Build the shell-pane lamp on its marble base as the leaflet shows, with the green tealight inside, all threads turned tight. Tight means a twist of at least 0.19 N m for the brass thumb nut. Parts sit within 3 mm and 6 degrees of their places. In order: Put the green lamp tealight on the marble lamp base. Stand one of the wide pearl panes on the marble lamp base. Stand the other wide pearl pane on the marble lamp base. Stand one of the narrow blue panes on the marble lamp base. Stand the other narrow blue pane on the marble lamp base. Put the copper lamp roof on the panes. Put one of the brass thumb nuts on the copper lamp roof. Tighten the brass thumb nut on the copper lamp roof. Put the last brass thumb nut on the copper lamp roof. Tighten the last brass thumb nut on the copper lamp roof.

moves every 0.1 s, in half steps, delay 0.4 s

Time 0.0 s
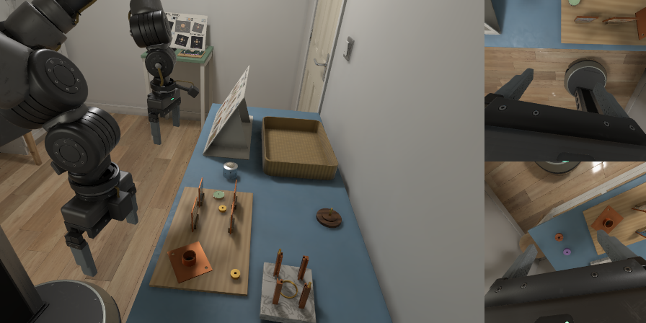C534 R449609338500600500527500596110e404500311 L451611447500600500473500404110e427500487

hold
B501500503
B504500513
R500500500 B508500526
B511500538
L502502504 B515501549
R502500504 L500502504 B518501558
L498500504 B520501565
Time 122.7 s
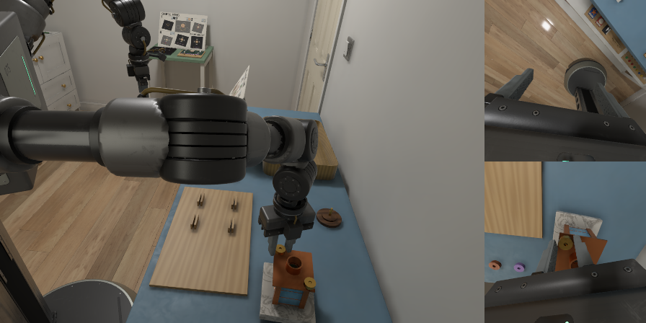C534 R531638363500600500595500532031e491543324 L415611513500600500539500408110e372500530

hold
R500500500500502500487
R500500500500512500500
R500502500500528500500
R498502499500560500500
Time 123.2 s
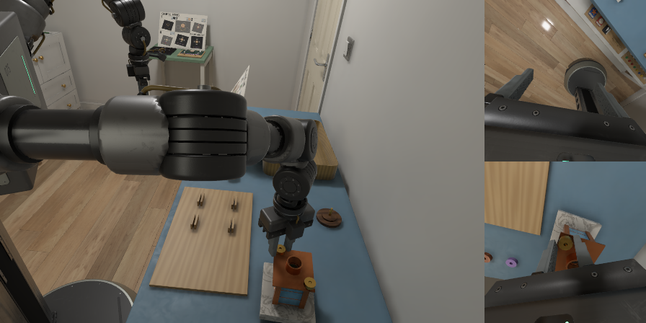C534 R531638363500600500592500540031e491542324 L415611513500600500539500408110e372500530

R498502499500588500500
R498502499500604500492
R498502499500608500500
R498502499500606500500
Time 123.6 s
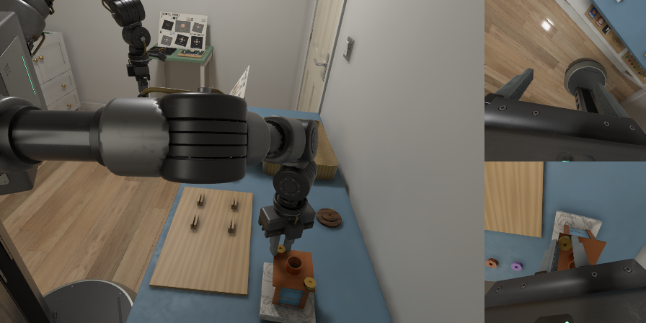C534 R531638363500600500596500526024e491542324 L415611513500600500539500408110e372500530

R498502499500606500500e499508497
R500502500500606500500
R500502500500606500500e500496500
R500502500500608500500
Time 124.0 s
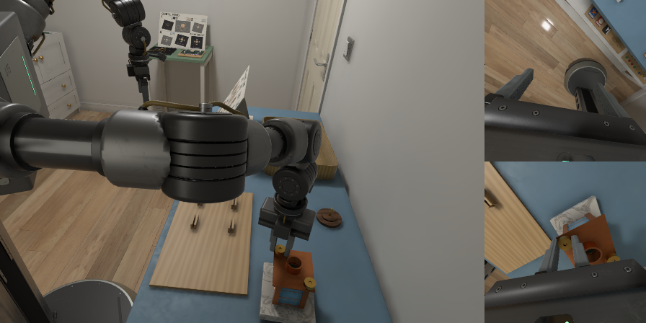C534 R531638363500600500589500454024e492547322 L415611513500600500539500408110e372500530

R498502499500606500500e500498500
R498502499500606500500
R498502499500606500500e500498500
R498502499500606500500
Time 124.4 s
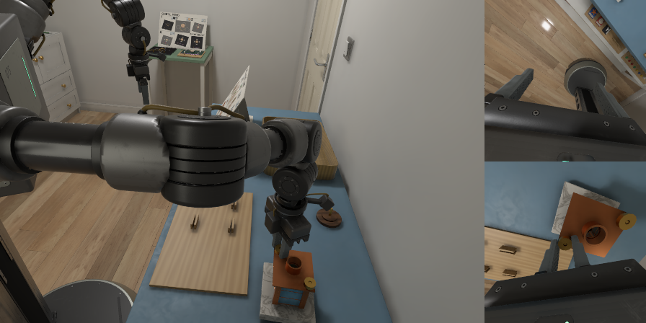C534 R531638363500600500531500405024e492548322 L415611513500600500539500408110e371500529

R498502499500606500500e500496500
R498500499502604501500
R498500499502606501500e499496502
R498500499500606500500
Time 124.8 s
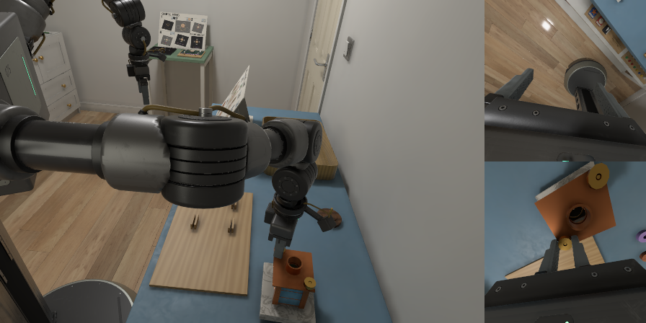C534 R531638363500600500455500411024e492548322 L415611513500600500539500408110e372500530

R498500499500606500500e500500500
R498500499500606500500
R498500499500606500500e500496500
R498500499500606500500
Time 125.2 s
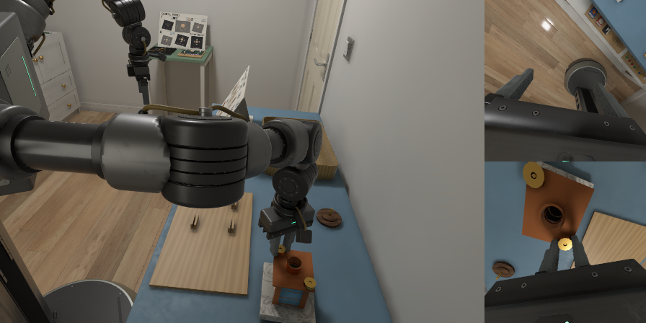C534 R531638363500600500405500468024e492548322 L415611513500600500539500408110e372500530

R498500499500604500500e499498497
R498500499500606500500e499498497
R498500499500606500500e500498500
R498500499502606501500e500498500
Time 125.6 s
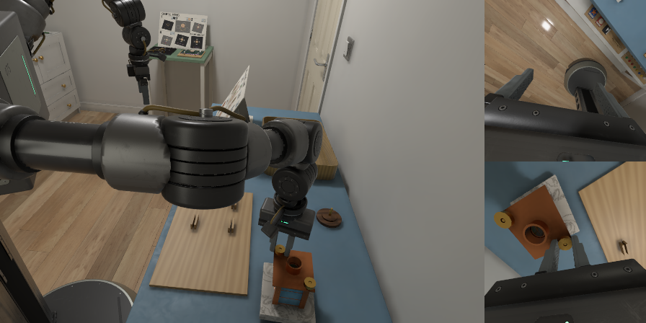C534 R531638363500600500410500544024e492548322 L415611513500600500539500408110e372500530

R498500499502602501500
R498500499502582501500
R498500499500556500510
R498500499500518500507
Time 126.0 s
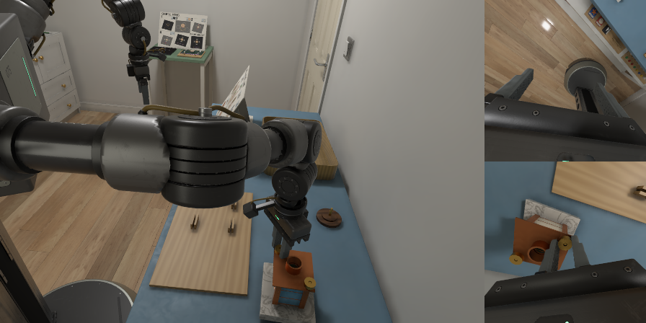C534 R531638363501600500466500594024e492548322 L415611513500600500539500408110e371500529

R498500499502484501500
R498500499502440501500
R498500499500406500500e499482502
R500500500500392500500
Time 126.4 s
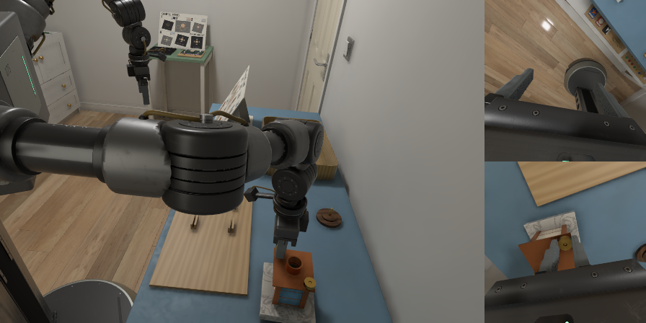C534 R531638363501600500517500599024e492549322 L415611513500600500539500408110e372500530

R500498500500388500500
R501498503500390500500e499476509
R500500500500388500500
R500500500500390500500
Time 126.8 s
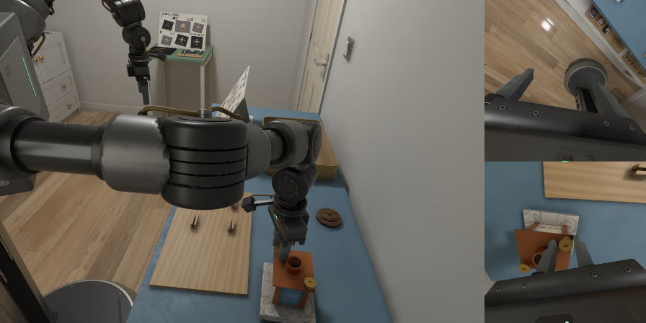C534 R531639363500600500469500595031e492548322 L415611513500600500539500408110e372500530

R500500500500390500500e499490502
R500498500500392500500e500500500
R500500500500390500500
R500500500500390500500e500506496
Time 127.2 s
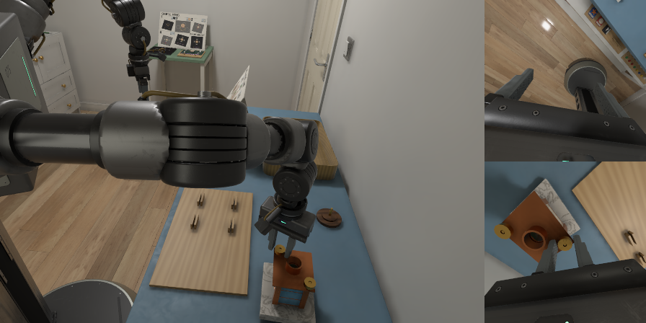C534 R531639363500600500409500542031e491543324 L415611513500600500539500408110e371500530

R500500500501388498500
R499500497501392498500e499498497
R500498500498390499500e500502500
R500500500498390499500
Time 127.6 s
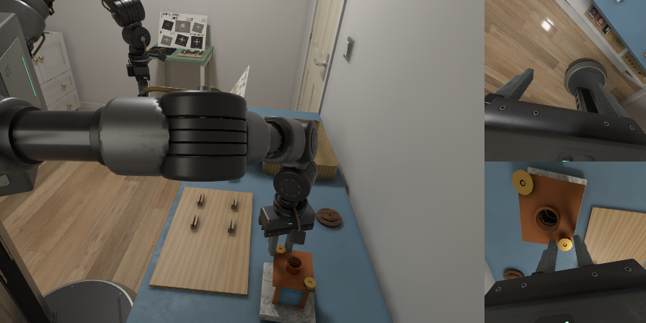C534 R531638363500600500407500463031e491542324 L415611513500600500539500408110e371500530

R500500500500390500500e500500500
R500500500500388500500
R498500499500390500500e500498500
R500498500500390500500e501504498
